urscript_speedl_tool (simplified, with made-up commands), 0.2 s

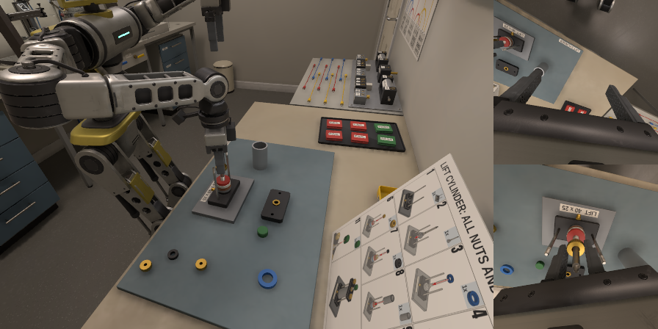R -85 399 534, 0 100 0, -8 0 100, 28. L -94 167 826, 0 100 0, 7 0 100, 110. Base. Camera 526, -3 60 80, 100 5 0

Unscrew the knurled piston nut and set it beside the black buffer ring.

right: speedl(in_tool([0.000, 0.000, -0.146, 0.00, 0.00, 0.00]), a=5)
right: rq_move(255)
left: speedl(in_tool([0.000, 0.000, 0.000, 0.00, 0.00, 0.00]), a=5)
left: rq_move(0)
set_base([0.000, 0.000, 0.00])
